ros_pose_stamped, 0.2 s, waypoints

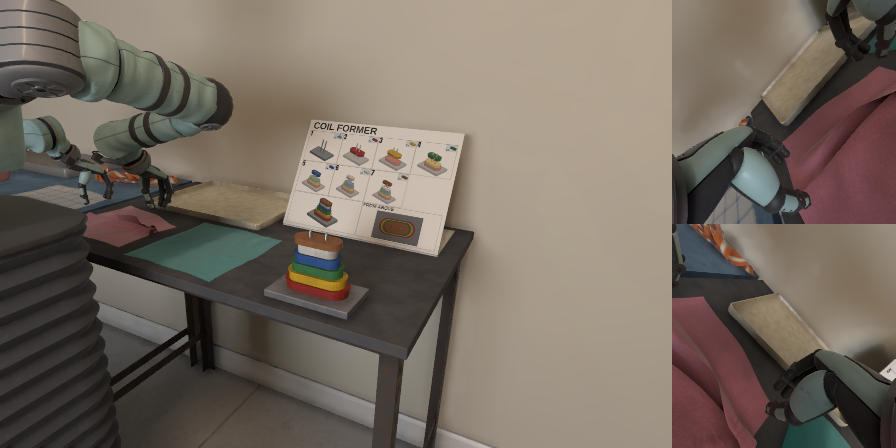R 458 44 65, 1 0 -100, 100 -3 1, 14, tips 12 26 105, 18 53 105, 3 53 105. L 428 231 59, 1 0 -100, -100 3 -1, 47, tips 13 -10 105, 18 -69 105, 4 -69 105. Base. Camera -290 -825 407, 85 41 -34, 45 -89 3
right_pose: {position: {x: 0.4581, y: 0.0439, z: 0.0654}, orientation: {x: 0.717, y: 0.697, z: 0.001, w: 0.003}}
right_gripper: {position: 0.0141}
right_thumb: {thumb_x: 0.0125, thumb_y: 0.0261, thumb_z: 0.1047}
right_index: {index_x: 0.0179, index_y: 0.0525, index_z: 0.1054}
right_middle: {middle_x: 0.0034, middle_y: 0.0531, middle_z: 0.1049}
left_pose: {position: {x: 0.4280, y: 0.2308, z: 0.0589}, orientation: {x: -0.698, y: 0.716, z: -0.002, w: 0.002}}
left_gripper: {position: 0.0466}
left_thumb: {thumb_x: 0.0126, thumb_y: -0.0096, thumb_z: 0.1048}
left_index: {index_x: 0.0180, index_y: -0.0688, index_z: 0.1054}
left_middle: {middle_x: 0.0037, middle_y: -0.0689, middle_z: 0.1055}
base: {forward: 0.0000, left: 0.0000, turn_left: 0.000}

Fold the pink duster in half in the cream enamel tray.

right_pose: {position: {x: 0.4587, y: 0.0443, z: 0.0642}, orientation: {x: 0.717, y: 0.697, z: 0.001, w: 0.003}}
right_gripper: {position: 0.0134}
right_thumb: {thumb_x: 0.0126, thumb_y: 0.0264, thumb_z: 0.1046}
right_index: {index_x: 0.0180, index_y: 0.0523, index_z: 0.1050}
right_middle: {middle_x: 0.0033, middle_y: 0.0521, middle_z: 0.1054}
left_pose: {position: {x: 0.4280, y: 0.2308, z: 0.0588}, orientation: {x: -0.698, y: 0.716, z: -0.002, w: 0.002}}
left_gripper: {position: 0.0481}
left_thumb: {thumb_x: 0.0127, thumb_y: -0.0086, thumb_z: 0.1048}
left_index: {index_x: 0.0179, index_y: -0.0695, index_z: 0.1054}
left_middle: {middle_x: 0.0037, middle_y: -0.0694, middle_z: 0.1054}
base: {forward: 0.0000, left: 0.0001, turn_left: 0.000}
